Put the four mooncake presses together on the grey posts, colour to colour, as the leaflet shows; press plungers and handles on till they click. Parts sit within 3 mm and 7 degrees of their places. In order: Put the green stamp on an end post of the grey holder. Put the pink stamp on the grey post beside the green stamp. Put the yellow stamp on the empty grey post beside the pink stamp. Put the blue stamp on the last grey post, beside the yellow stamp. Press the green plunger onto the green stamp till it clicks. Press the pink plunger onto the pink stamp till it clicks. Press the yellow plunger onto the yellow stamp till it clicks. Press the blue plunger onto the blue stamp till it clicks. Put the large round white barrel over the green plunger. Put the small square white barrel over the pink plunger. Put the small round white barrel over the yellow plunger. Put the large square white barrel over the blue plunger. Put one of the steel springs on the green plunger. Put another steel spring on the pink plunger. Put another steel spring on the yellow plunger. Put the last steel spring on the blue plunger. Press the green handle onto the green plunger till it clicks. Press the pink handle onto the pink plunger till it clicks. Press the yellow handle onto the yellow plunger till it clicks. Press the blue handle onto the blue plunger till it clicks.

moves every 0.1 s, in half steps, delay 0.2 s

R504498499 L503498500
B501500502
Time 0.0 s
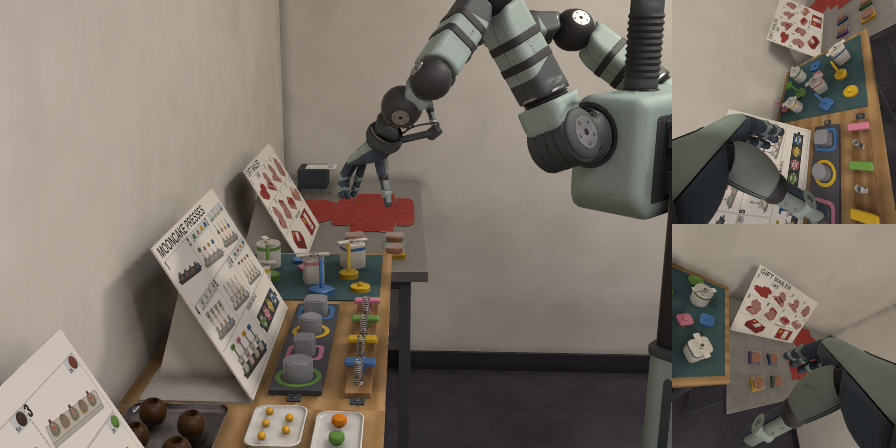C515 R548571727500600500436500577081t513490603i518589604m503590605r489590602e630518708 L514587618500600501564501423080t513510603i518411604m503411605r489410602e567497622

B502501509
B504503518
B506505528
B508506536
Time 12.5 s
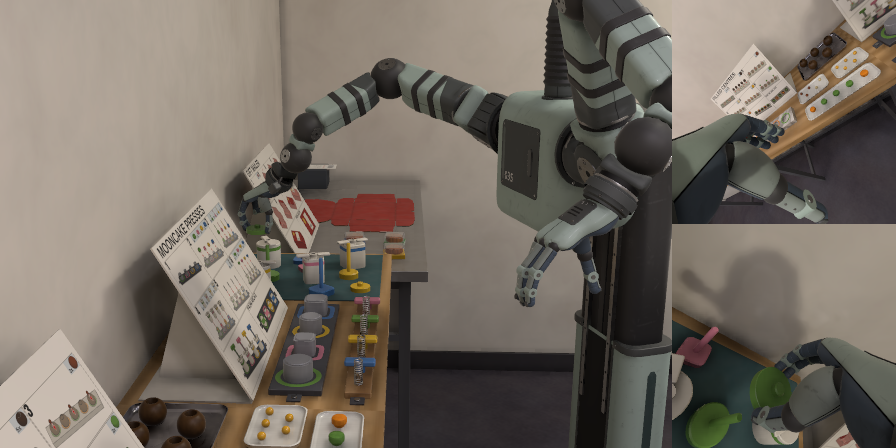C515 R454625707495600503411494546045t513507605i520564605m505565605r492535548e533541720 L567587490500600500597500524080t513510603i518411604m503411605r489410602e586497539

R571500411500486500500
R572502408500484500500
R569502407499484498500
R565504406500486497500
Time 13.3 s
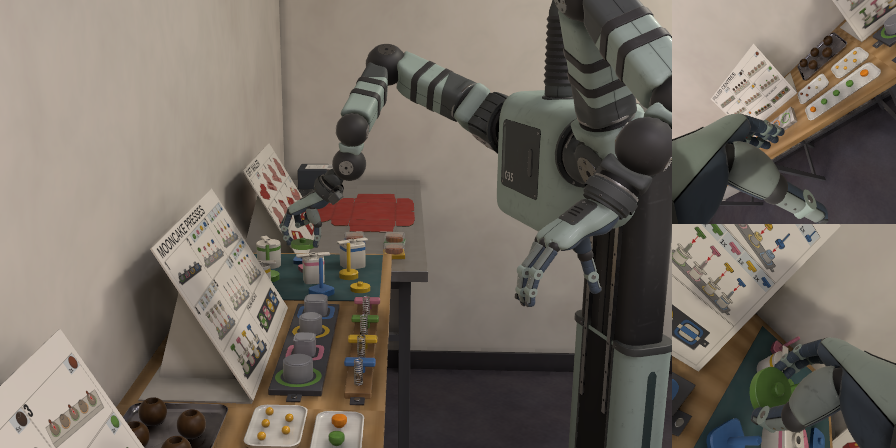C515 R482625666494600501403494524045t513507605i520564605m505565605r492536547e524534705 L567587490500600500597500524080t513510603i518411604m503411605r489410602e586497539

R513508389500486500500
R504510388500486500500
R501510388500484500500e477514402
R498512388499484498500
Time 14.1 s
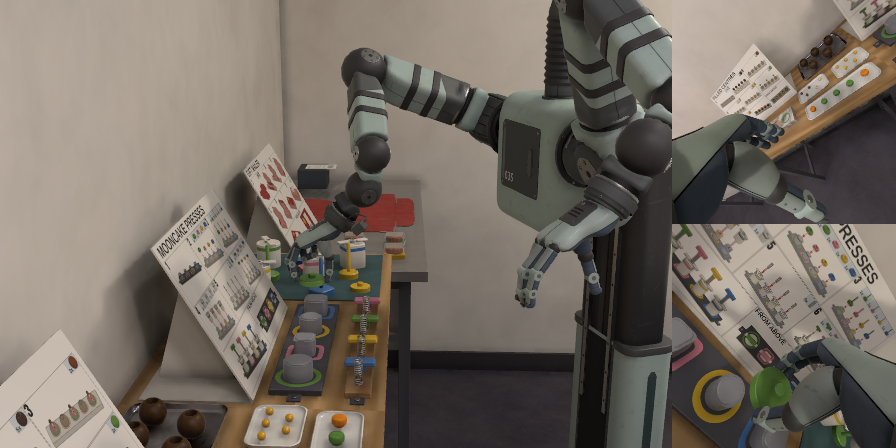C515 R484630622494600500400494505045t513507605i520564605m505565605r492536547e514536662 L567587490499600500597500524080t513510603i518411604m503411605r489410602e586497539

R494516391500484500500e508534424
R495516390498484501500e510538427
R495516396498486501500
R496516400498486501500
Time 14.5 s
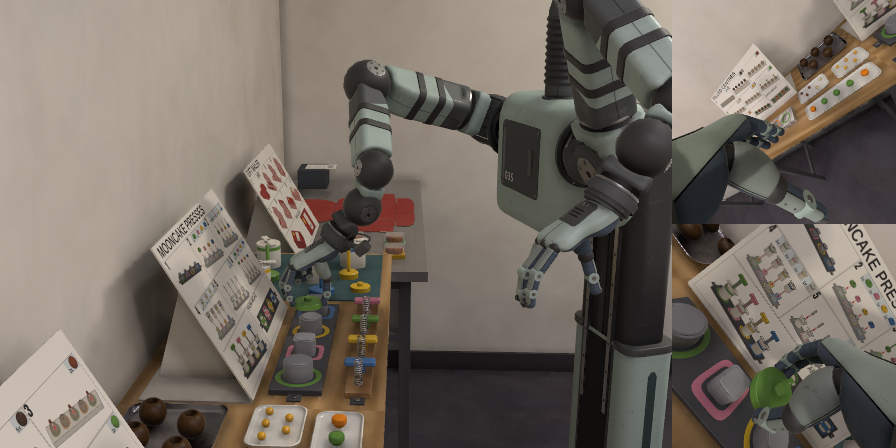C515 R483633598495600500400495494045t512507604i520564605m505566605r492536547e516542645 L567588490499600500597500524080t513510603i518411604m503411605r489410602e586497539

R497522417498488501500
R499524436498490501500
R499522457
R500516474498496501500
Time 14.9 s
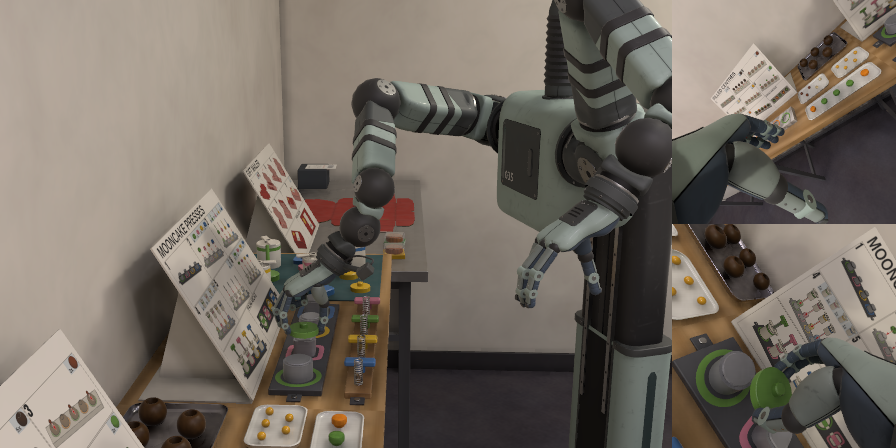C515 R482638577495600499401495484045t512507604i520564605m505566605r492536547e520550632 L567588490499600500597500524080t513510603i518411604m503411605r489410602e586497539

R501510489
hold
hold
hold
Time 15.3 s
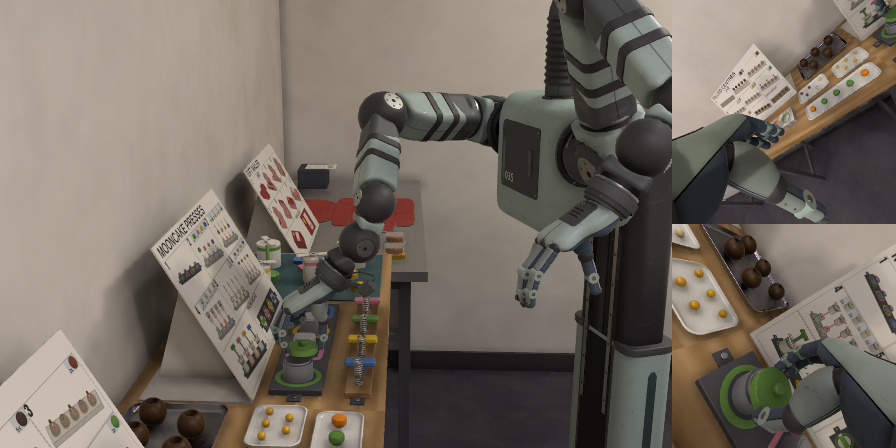C515 R482641573494600498402494483045t512507604i520564605m505566605r492536547e522552629 L567588490499600500597500524080t513510603i518411604m503411605r489410602e586497539

hold
hold
R499498506
hold
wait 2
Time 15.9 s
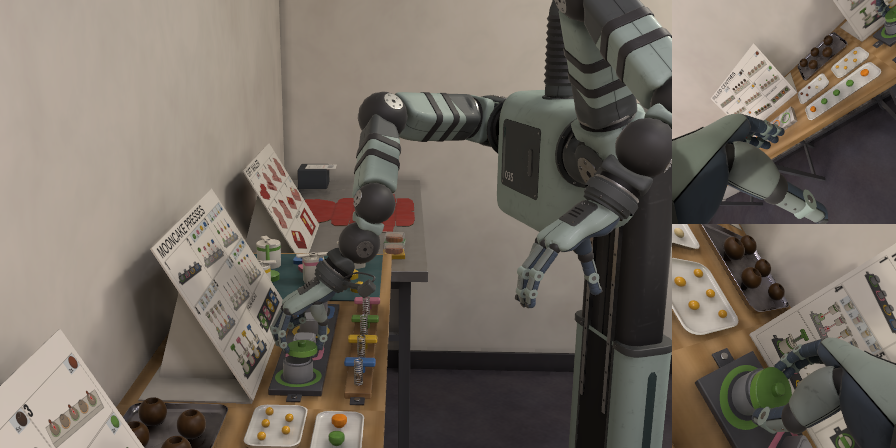C515 R482641573494600498402494483045t512507604i520564605m505566605r492536547e521552630 L567588490499600500597500524080t513510603i518411604m503411605r489410602e586497539

R494502499
R489504496503500500500
R492508496
R497510500
R500510503
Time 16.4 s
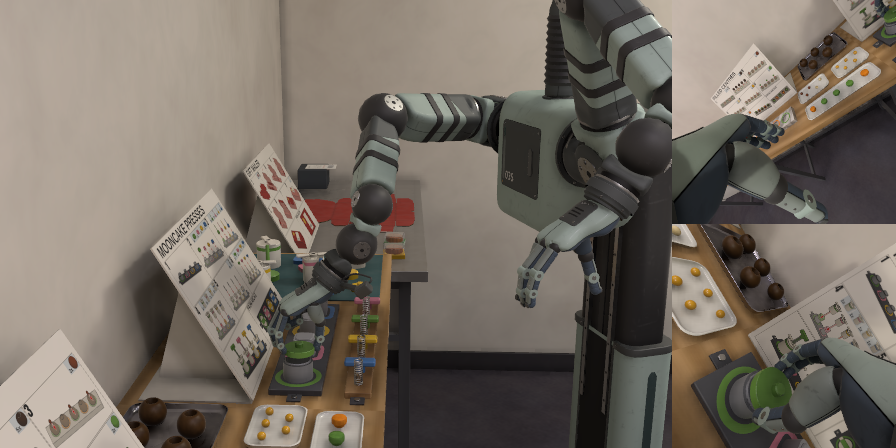C515 R480642573494600500402494483045t512507604i520564605m505566605r492536547e522554628 L567587490499600500597500524080t513510603i518411604m503411605r489410602e586497539

R503510503
R503510503
R503510503
hold
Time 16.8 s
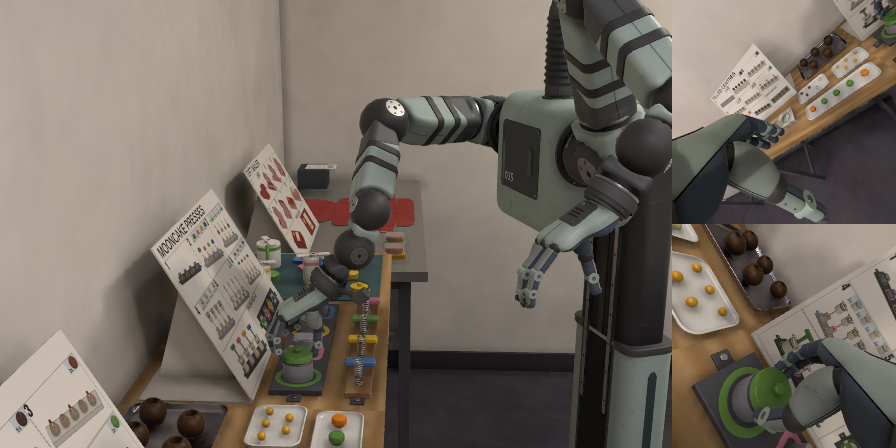C515 R480644573494600500402494483045t512507604i520564605m505566605r492536547e522556628 L567588490499600500597500524080t513510603i518411604m503411605r489410602e586497539

R503502503
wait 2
Rt501510499i500496499m500496499
Rt500501500i500500501m500499500
Rt500499500i500501500m500501500
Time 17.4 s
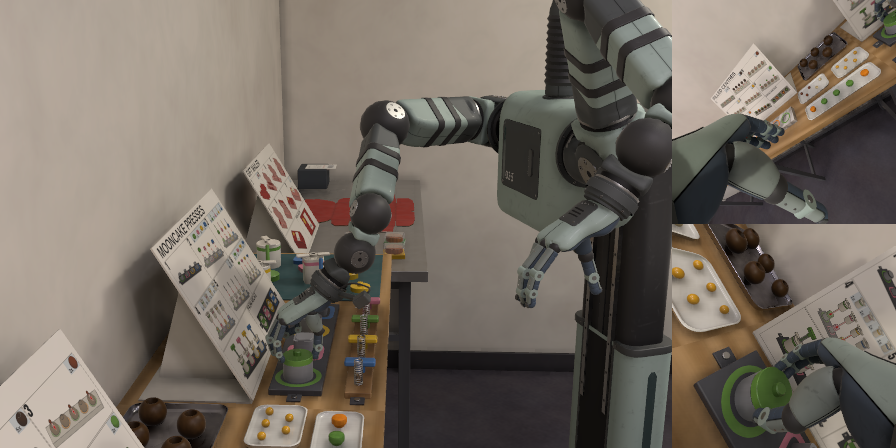C515 R480645573494600500402494483046t512507604i520565605m505566605r492536547e522556628 L567588490499600500597500524080t513510603i518411604m503411605r489410602e586497539

hold
Rt500499500i500501499m500501500
Ri500501500m500501500
Rt500496500i500505500m500505500
Rt500494500i500510500m500509500r500499504
Rt501492500i500513500m500511500r500498505
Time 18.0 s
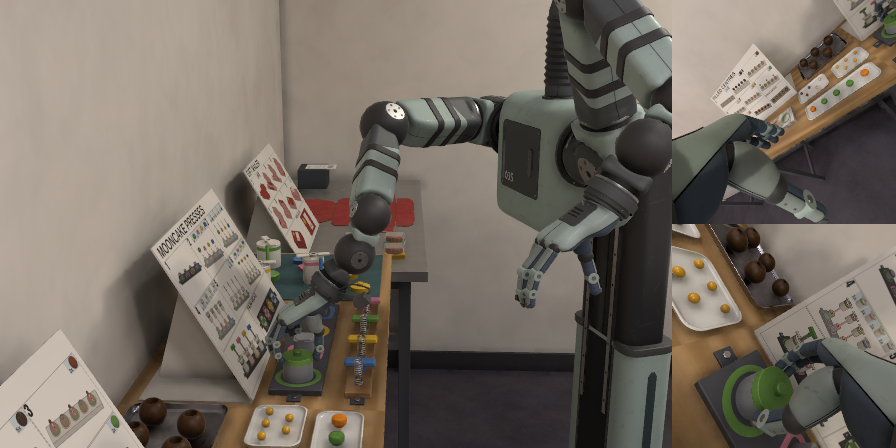C515 R480646573494600500402494483051t512504604i520568605m505569605r492536547e522556628 L567588490499600500597500524080t513510603i518411604m503411605r489410602e586497539

Rm500509500r500498506
Rt501498500m500505500r500499504
Rr500499503
R501488504
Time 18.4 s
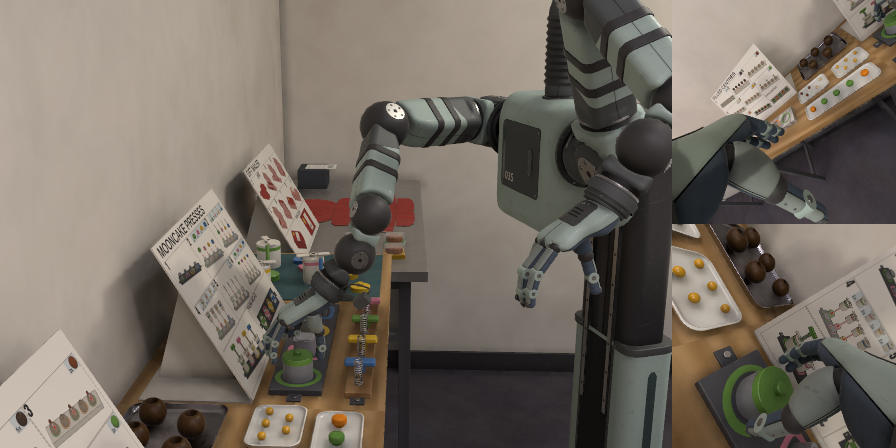C515 R480646573494600500402494483070t512497604i520580605m505580605r492534553e522556628 L567588490499600500597500524080t513510603i518411604m503411605r489410602e586497539

R500470510r500500501
R502458524t500506501i500497500m500497500
R503454544t500507501i500495500m500495500
R502462568500498497500t500506500i500495500m500495500
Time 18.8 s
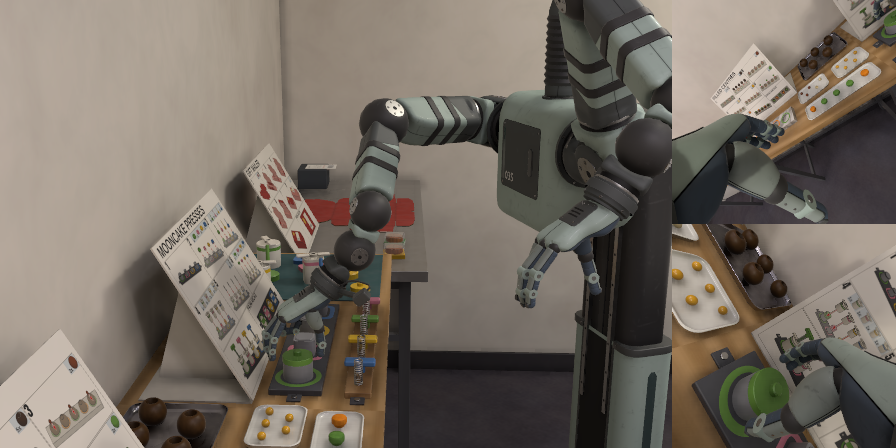C515 R480642574494600500402494483070t513497604i520580605m505581605r492534555e521552630 L567588490499600500597500524080t513510603i518411604m503411605r489410602e586497539

R502474591500496497500t500504500i500495500m500495500e471460581
R502484610t499500500i500499500m500499500e471466594
R503488614500496500500t500505500i500497500m500497500r500500499e477468599
R503488614t500501500i500499500m500499500r500500501e484470601
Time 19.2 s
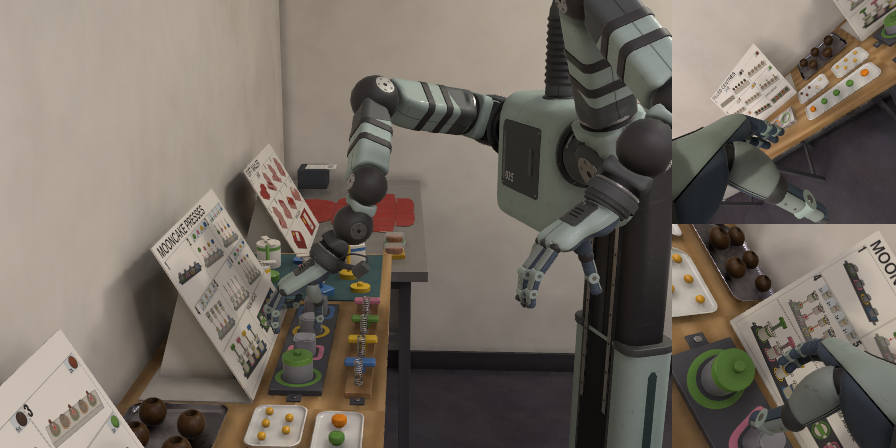C515 R480635589495600500402495481057t513505605i520574605m505575605r492534555e516543646 L567588490499600500597500524080t513510603i518411604m503411605r489410602e586497539

R504488613500496497500t500502500i500498500m500498500r500500501
R502488612t500499500i500499500
R501490615500496497500i501500500
R501490615i500501500
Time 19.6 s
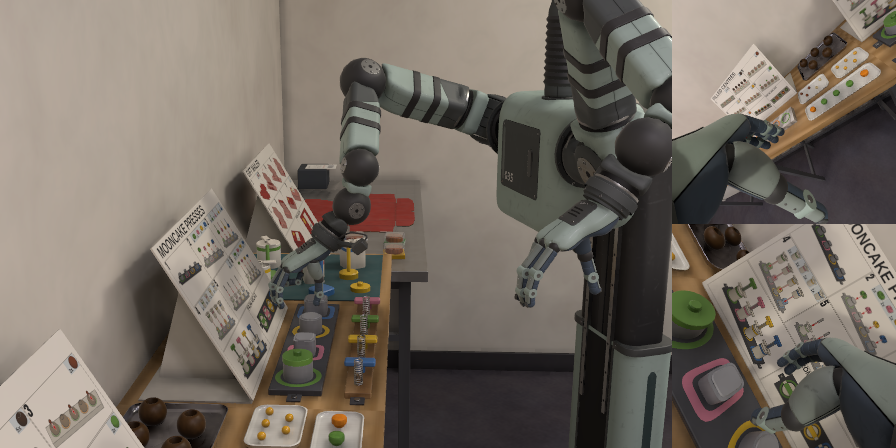C515 R480633612496600499402496478054t513507605i520572605m505573605r492534556e513537668 L567588490499600500597500524080t513510603i518411604m503411605r489410602e586497539

R503490614500496500500
R503490614500496500500e534500624
R503490614500496497500e545508628
R501488615e559514625
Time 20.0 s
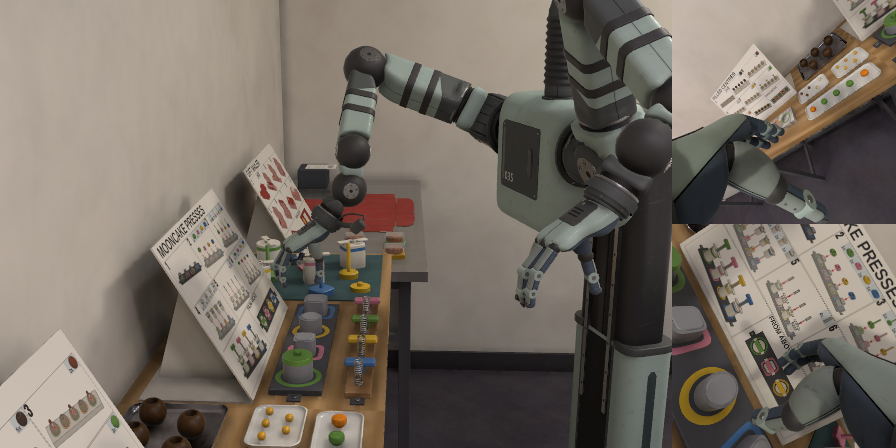C515 R480631635496600499403496476054t513506605i520573605m505573605r492534556e518534692 L567587490499600500597500524080t513510603i518411604m503411605r489410602e586497539

R502488612499496498500
R502490612500496500500
R503490611502496499500
R502494612
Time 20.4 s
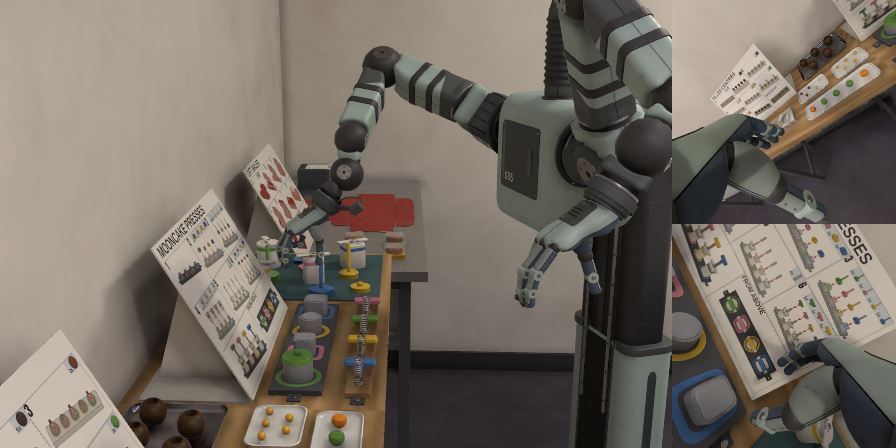C515 R480629662497600499404497473054t513506605i520573605m505573605r492534556e533538718 L567587490499600500597500524080t513510603i518411604m503411605r489410602e586497539

R502498612502496499500e595568585
R503506614e598600575
R503514608500496500500
R502520607499496498500e577630530
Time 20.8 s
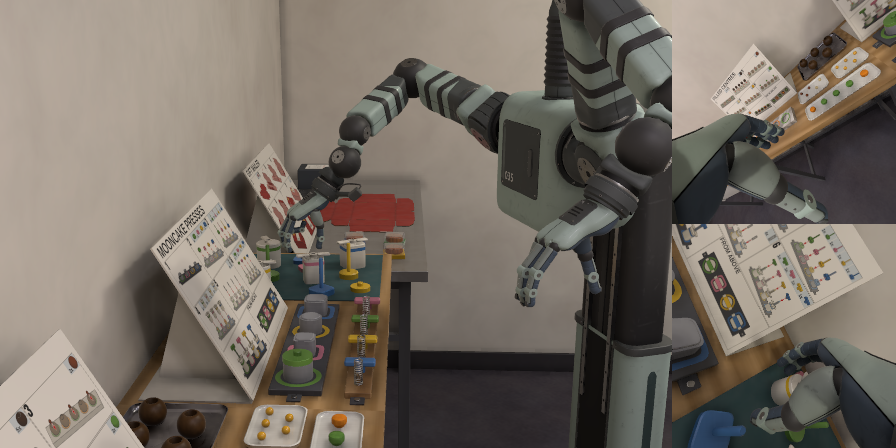C515 R480628682498600500404498471054t513506605i520573605m505573605r492534556e552553736 L567587490499600500597500524080t513510603i518411604m503411605r489410602e586497539

R504528606500496497500
R506536606503498497500
R504546593502498499500
R504552577502498499500
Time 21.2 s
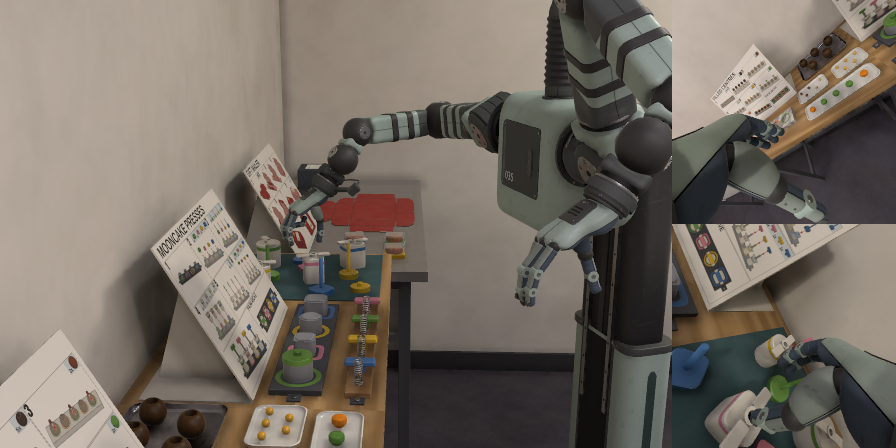C515 R480633705499600499405499469054t513506605i520573605m505573605r492534556e566575740 L567587490500600500597500524080t513510603i518411604m503411605r489410602e586497539

R503550560
R501542543501498502500
R501530530
R504518517
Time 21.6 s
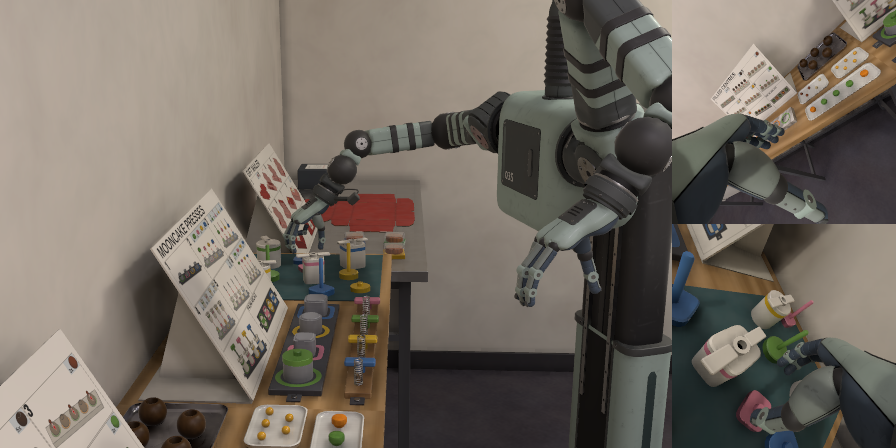C515 R481644720500600499406500467054t513506605i520573605m505573605r492534556e568577740 L567587490499600500597500524080t513510603i518411604m503411605r489410602e586497539

R502506506
hold
hold
hold
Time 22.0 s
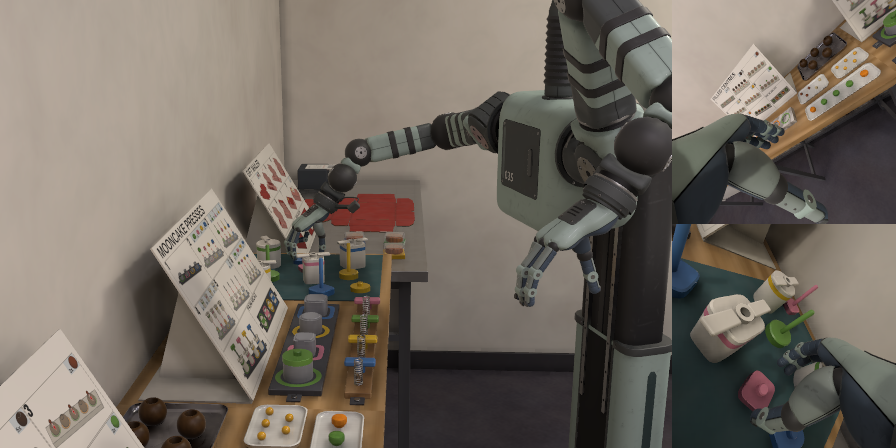C515 R481648723500600499406500467054t513506605i520573605m505573605r492534556e567577740 L567587490500600500597500524080t513510603i518411604m503411605r489410602e586497539

hold
hold
R502498496
R503498495
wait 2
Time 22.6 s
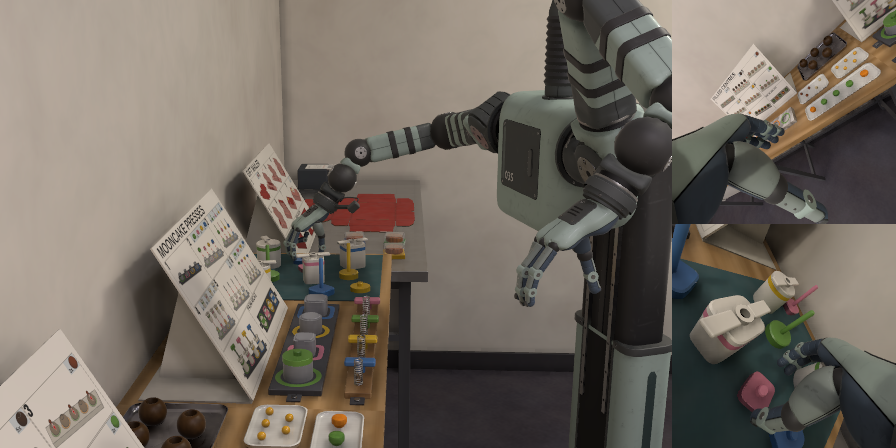C515 R480648723500600500406500467054t513506605i520573605m505573605r492534556e567577740 L567587490500600500597500524080t513510603i518411604m503411605r489410602e586497539

hold
R502508499500496500500
R501520502502494499500e487498497
R501526502502494499500e489502496
R503528500500496500500e487500497
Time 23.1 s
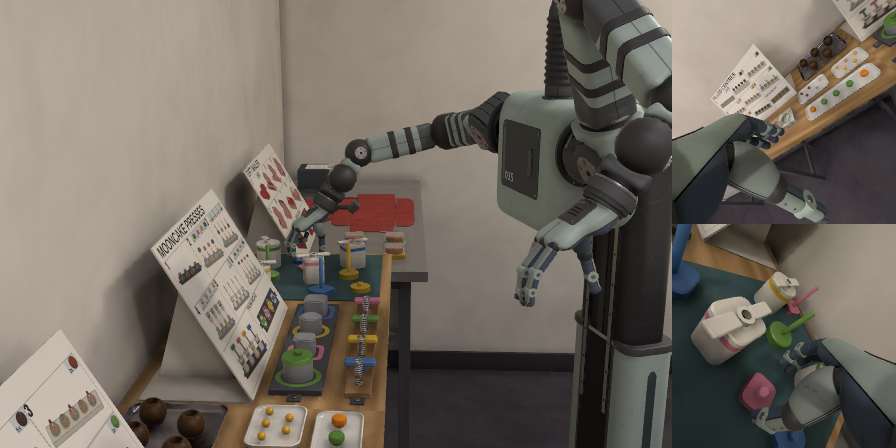C515 R481650723500600500407500465054t513506605i520573605m505573605r492534556e566577740 L567587490499600500597500524080t513510603i518411604m503411605r489410602e586497539

R503524500
R502516499
R502506499
hold
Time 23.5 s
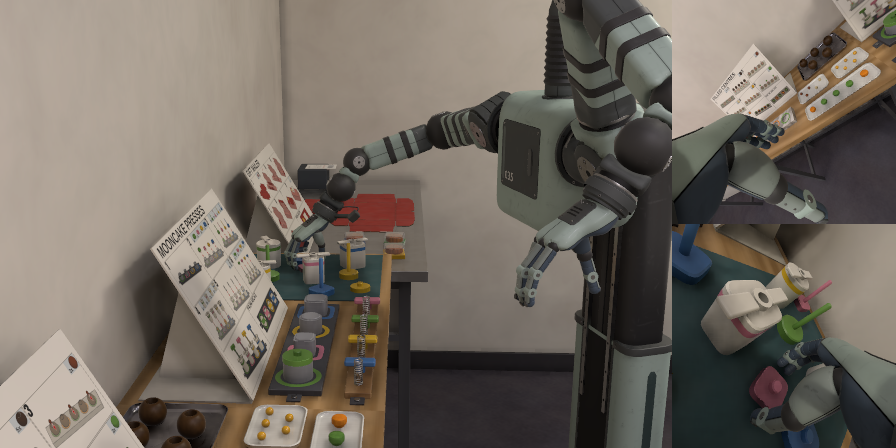C515 R480655723501600500407501463054t513506605i520573605m505573605r492534556e564577740 L567587490500600500597500524080t513510603i518411604m503411605r489410602e586497539

hold
Rt500501500i500498500m500498500
Rt500504500i500495500m500495500
hold
Rt500504500i500495500m500495500
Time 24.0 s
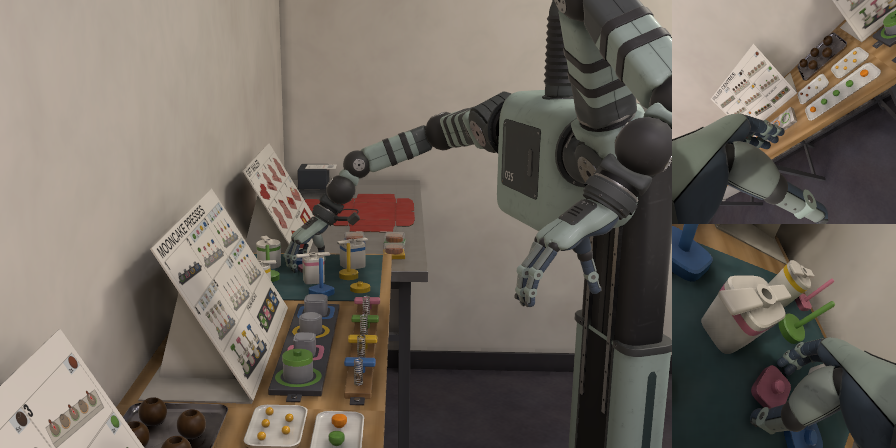C515 R480655723500600500407500463053t513506605i520572605m505572605r492534556e564577740 L567587490499600500597500524080t513510603i518411604m503411605r489410602e586497539

Rt500504500i500495500m500495500
Rt500504500i500495500m500495500
Rt500504500i500495500m500495500
Rt500504500i500495500m500495500
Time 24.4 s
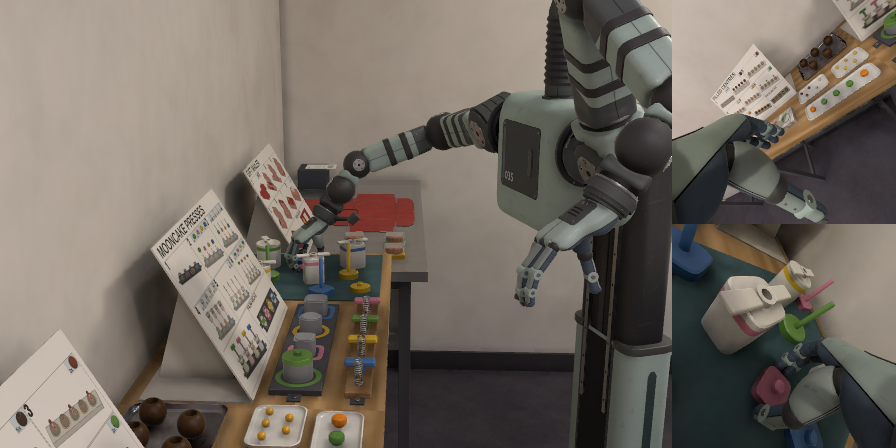C515 R480655723500600500407500463043t513511605i520565605m505568605r492534556e564577740 L567587490500600500597500524080t513510603i518411604m503411605r489410602e586497539

Rt500499500i500499500m500495500
Rm500495500
Rm500495500
Rm500494500
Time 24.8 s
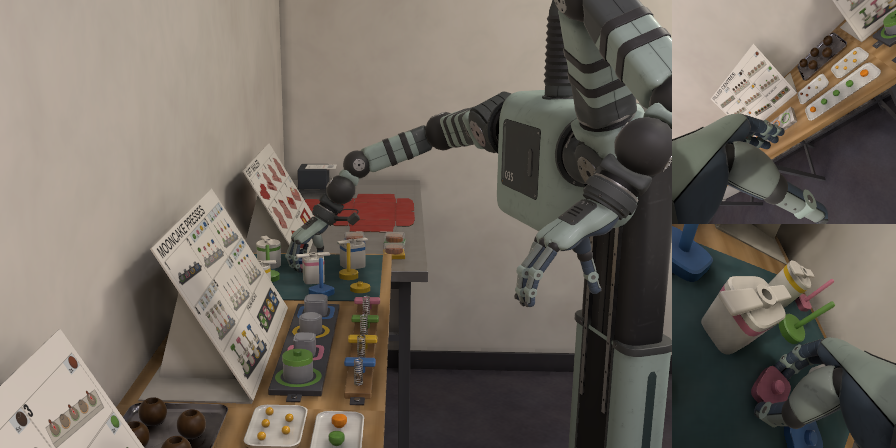C515 R480655723500600500407500463039t513512605i520563606m505564605r492534556e564577740 L567587490500600500597500524080t513510603i518411604m503411605r489410602e586497539

Rt500502500i500499500m500499500
Rt500509499i500496500m500497499r500500499
Rt501516498i499493499m500494498r500500497
Rt501519496i499491498m500491497
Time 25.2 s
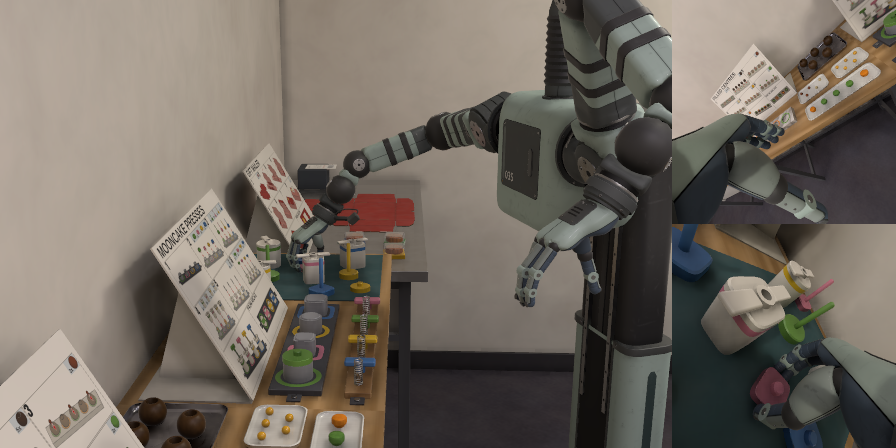C515 R480655723500600500407500463037t513512605i520562606m505562606r492534556e564577740 L567587490499600500597500524080t513510603i518411604m503411605r489410602e586497539

R503498500t501517497r500500497
R503482497t501518497i499490498m500489497r500500498
R502462493r500500498
R503434482500502500500t501518496r500500498
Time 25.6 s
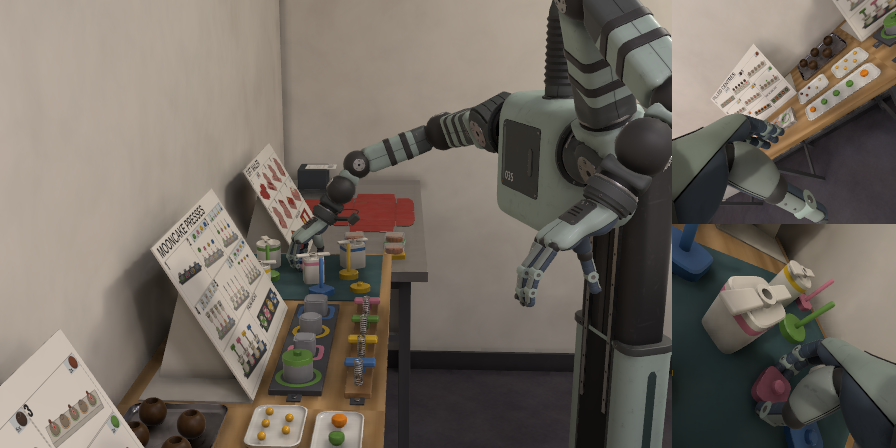C515 R480655723501600500407501463035t513514605i520561605m505562605r492534552e565577740 L567587490500600500597500524080t513510603i518411604m503411605r489410602e586497539

R503414469
R505406452500506500500t501519496m499491497r500500498
R504412435500508500500
R502430413500510500500r500501498
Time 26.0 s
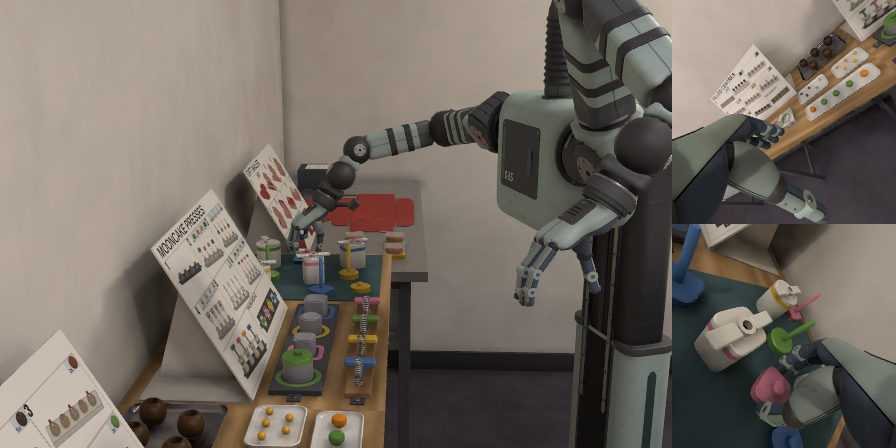C515 R481641718500600500407500464035t513513605i520561605m506561605r492534550e567575741 L567587490500600500597500524080t513510603i518411604m503411605r489410602e586497539

R502448398500510500500
R504464391500510500500
R504470388500512500500r500501499
R506478387500514500500
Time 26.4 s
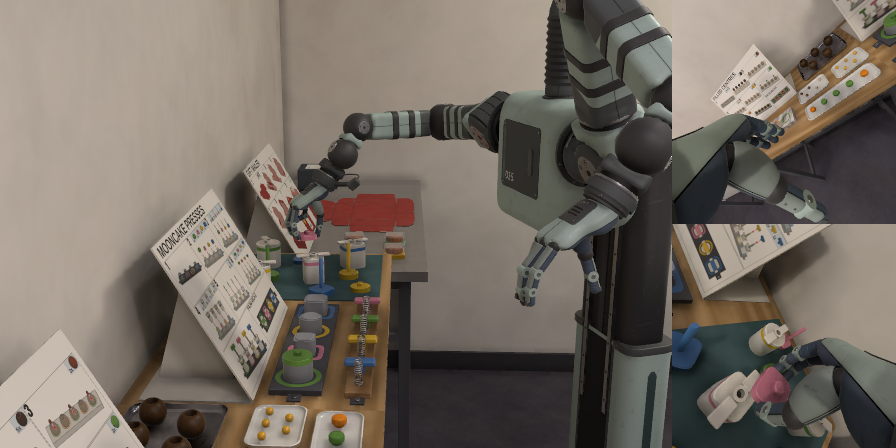C515 R481627697500600500404500472035t513513605i520561605m505561605r492535548e561566740 L567587490500600500597500524080t513510603i518411604m503411605r489410602e586497539

R504484385498512501500
R505494382497512500500
R503502384497512500500
R503508384498514501500
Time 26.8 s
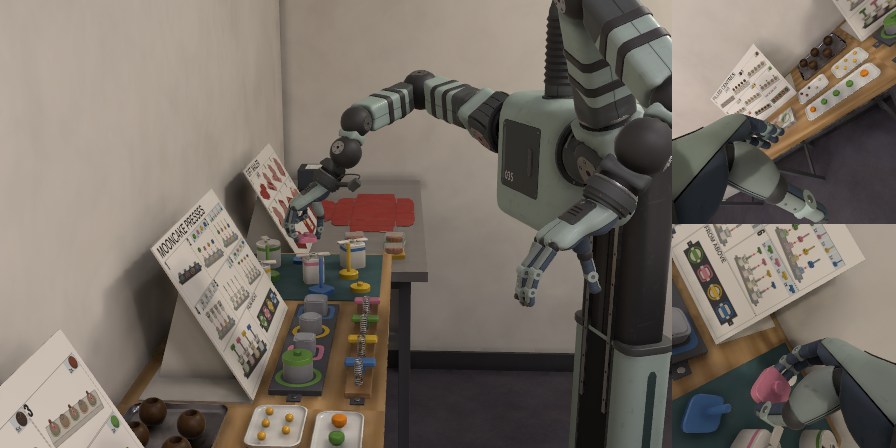C515 R481624677500600501402500479035t513513605i520561605m505561605r492536547e542544729 L567587490500600500597500524080t513510603i518411604m503411605r489410602e586497539

R503512384498514501500
R506514384500512500500
R504516385500512500500
R503518387498512501500
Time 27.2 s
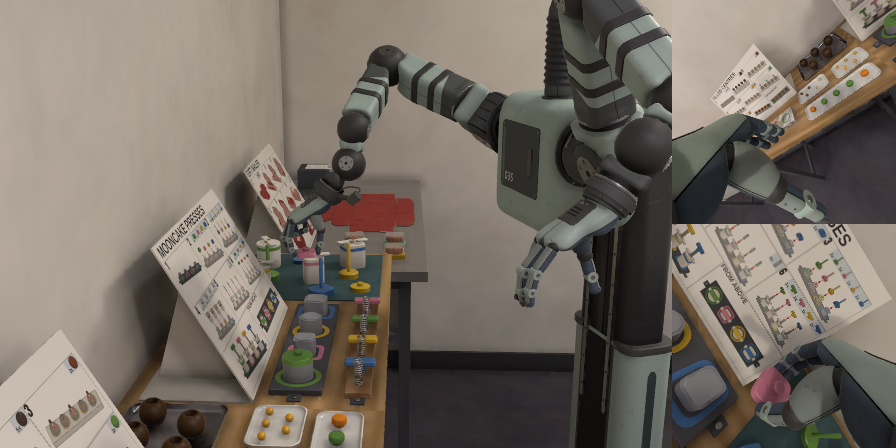C515 R481627650500600500401500489035t513513605i520561605m505561605r492536547e523534701 L567587490500600500597500524080t513510603i518411604m503411605r489410602e586497539

R504520388498512501500e461516361
R505522390498512501500e474524367
R505524390500512500500e485530368
R504524394500512500500e496532379
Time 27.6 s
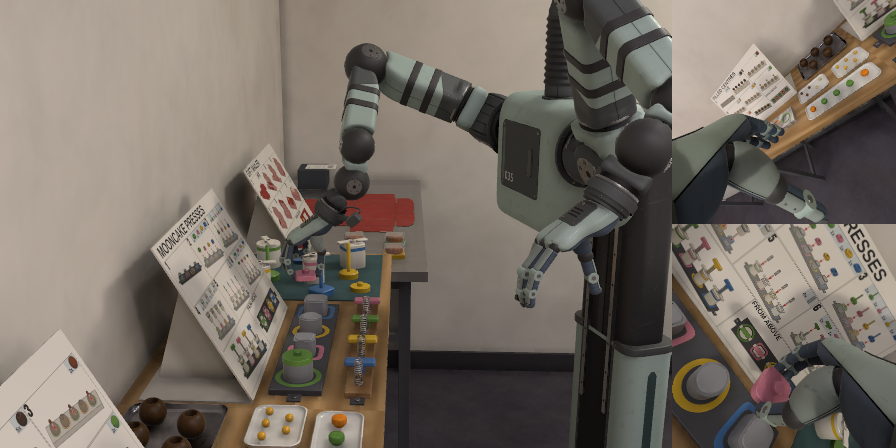C515 R482630628499600500400499497035t513513605i520561605m505561605r492536547e514535672 L567588490499600500597500524080t513510603i518411604m503411605r489410602e586497539

R505526398498512501500e504540388
R504526417498510501500e509540410
R502528436500508500500e510540430
R500526459
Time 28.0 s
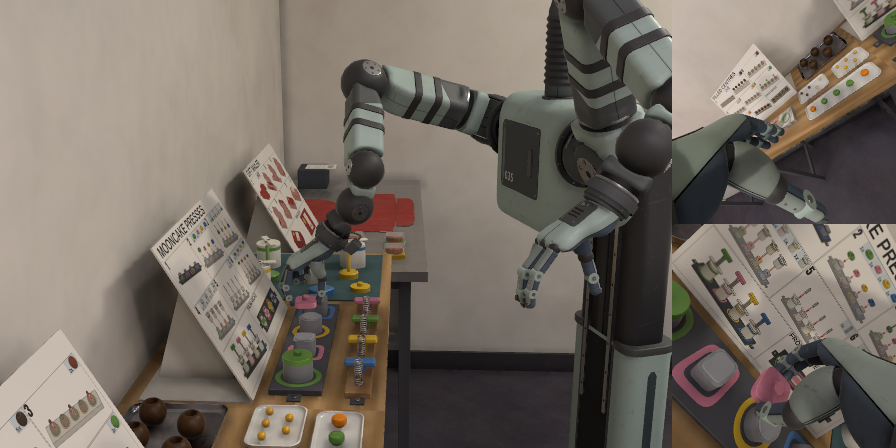C515 R483636606499600499400500506035t513513605i520561605m505561605r492536547e515543649 L567588490500600500597500524080t513510603i518411604m503411605r489410602e586497539

R503522475498502501500
R502512490
hold
R501498502
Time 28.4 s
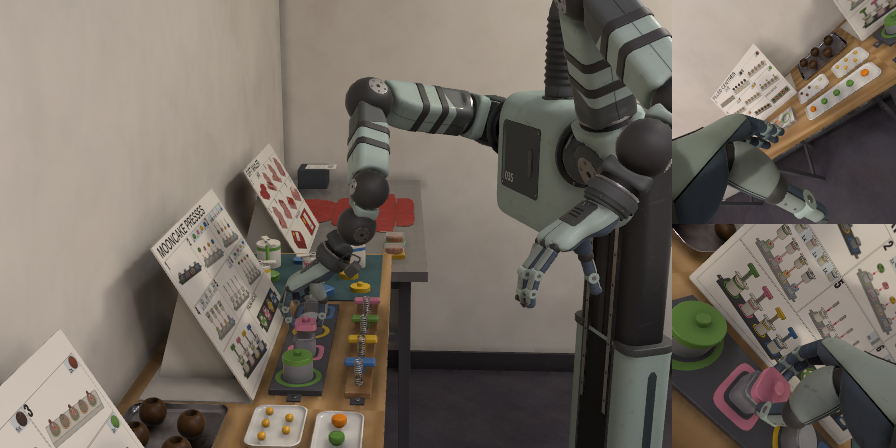C515 R483641598500600499400500509035t513513605i520561605m505561605r492536547e516548642 L567587490499600500597500524080t513510603i518411604m503411605r489410602e586497539

R501498502500500500500
hold
hold
R499502506
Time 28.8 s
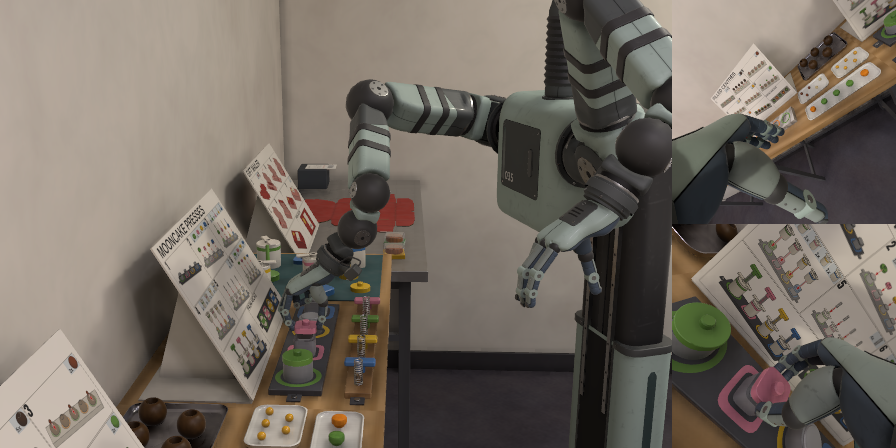C515 R483641597499600499400499509035t513513605i520561605m505561605r492536547e516548642 L567588490499600500597500524080t513510603i518411604m503411605r489410602e586497539

R495504507
R497508505
R500508503
R503510503
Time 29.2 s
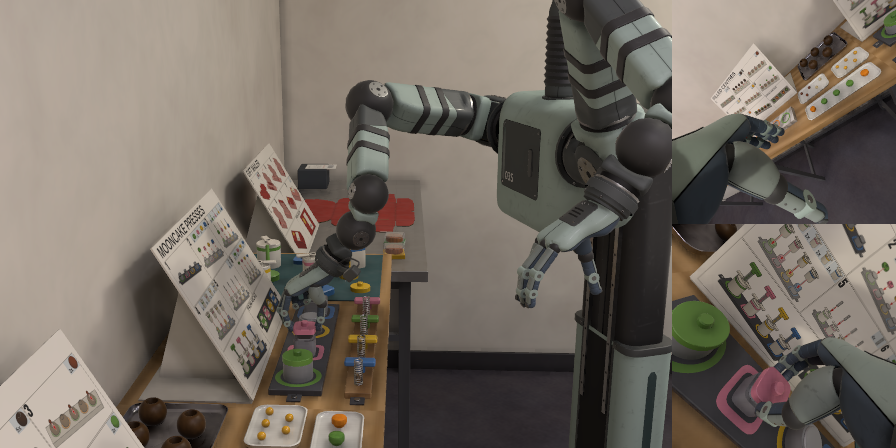C515 R482643598499600499400500509035t513513605i520561605m505561605r492536547e516549642 L567588490499600500597500524080t513510603i518411604m503411605r489410602e586497539

R501510504
R501510504
R501510502
hold
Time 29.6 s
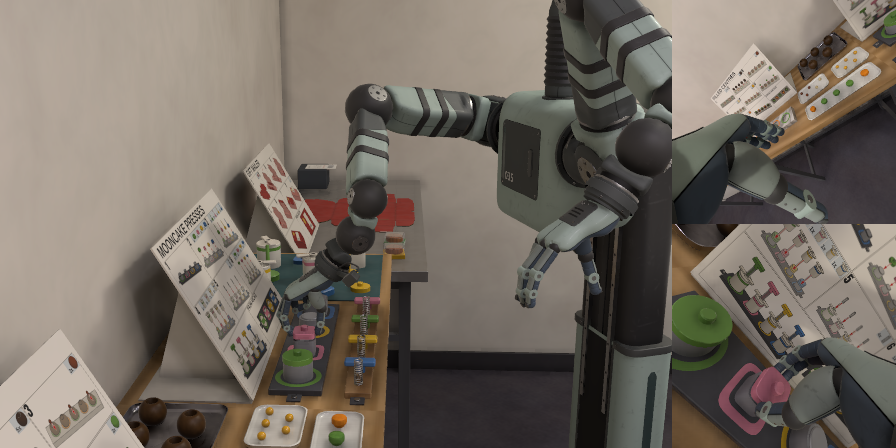C515 R482645598499600499400499509035t513513605i520561605m505561605r492536547e516550641 L567588490499600500597500524080t513510603i518411604m503411605r489410602e586497539

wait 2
Rt500514498i500493499m500493499
Rt500505500i500498500m500498500
Rt500499500i500501500m500501500
hold
Ri500501500
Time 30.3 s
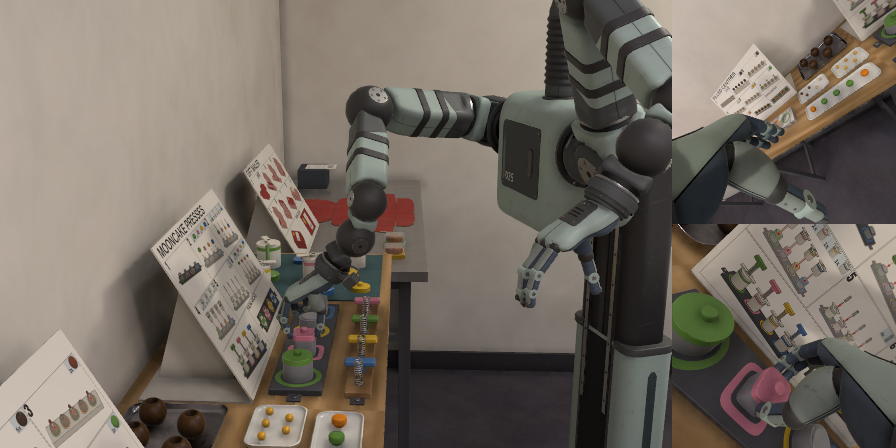C515 R482645598499600499400499509037t512512605i520561606m505562606r492536547e516551641 L567588490499600500597500524080t513510603i518411604m503411605r489410602e586497539

Rt500499500i500501500m500501500
Rt500497500i500503500m500503500
Rt500494500i500508500m500508500r500499502
Rt500492500i500510500m500510500r500499504
Rt500495500i500508500m500508500r500498505
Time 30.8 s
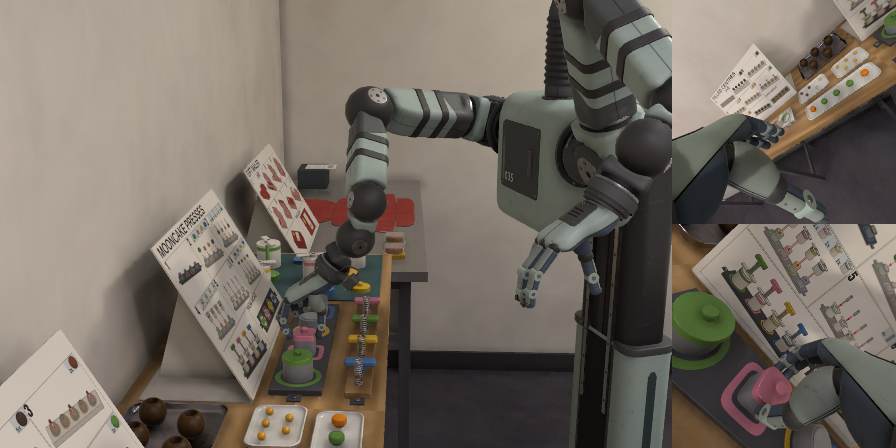C515 R482646598499600499400499509045t512508605i520566606m505566606r492535548e516551641 L567588490499600500597500524080t513510603i518411604m503411605r489410602e586497539

Rt500499500r500499505
Rr500500504
R503496503
R502480506500498500500
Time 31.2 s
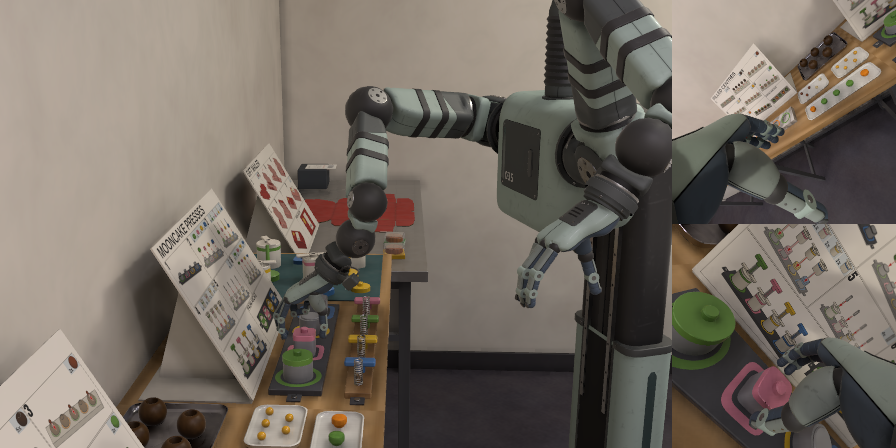C515 R482646598499600499400499509056t512504605i520573606m505574606r492534554e516551641 L567588490499600500597500524080t513510603i518411604m503411605r489410602e586497539

R503464510500496500500t500499500i500502500m500501500r500500501
R506454521500490500500
R511454532500482500500i500501500m500501500
R515464547500474500500
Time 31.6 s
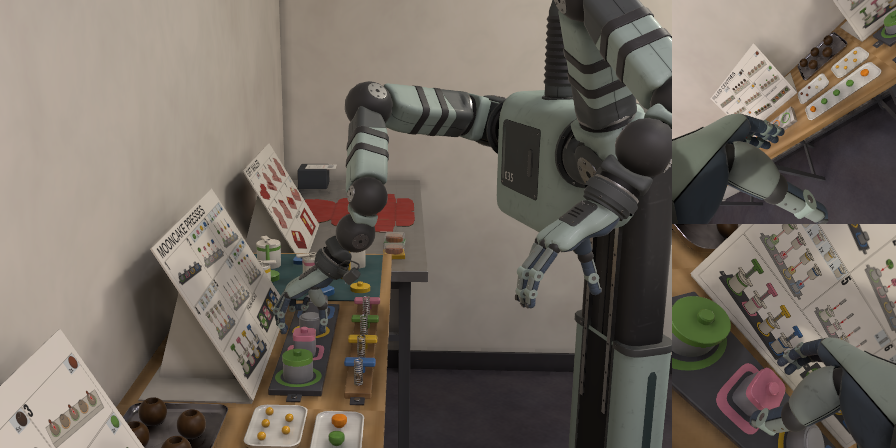C515 R482641599499600499400499507057t512504605i520575606m505574606r492534555e515546644 L567588490499600500597500524080t513510603i518411604m503411605r489410602e586497539

R518476557500468500500
R521486563500464500500
R522490565500462500500e496482599
R522492565500462500500e501490608
